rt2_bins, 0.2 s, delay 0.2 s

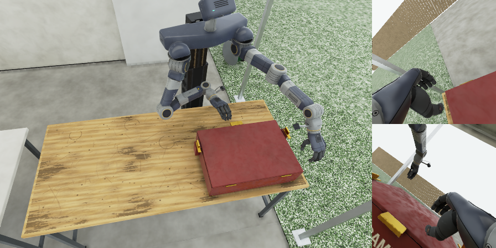R 386 -28 212, 74 5 -67, 67 4 74, 42, tips 15 19 124, 21 75 126, 4 75 126, -13 76 122, -27 78 109. L 795 199 265, 1 0 -100, -100 6 -1, 52, tips 15 -14 124, 21 -80 125, 4 -81 126, -12 -80 122, -28 -83 109. Base. Camera 1043 -635 1262, -54 27 -80, 42 91 3

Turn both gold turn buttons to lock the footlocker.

0 136 120 132 127 137 129 144 128 128 128 128 128 128 128 128 128 128 128 128 128 128 128 120 132 129 128 128 138 117 128 128 128 128 128 128 128 129 128 128 128 128 128 129 128 128 128 128
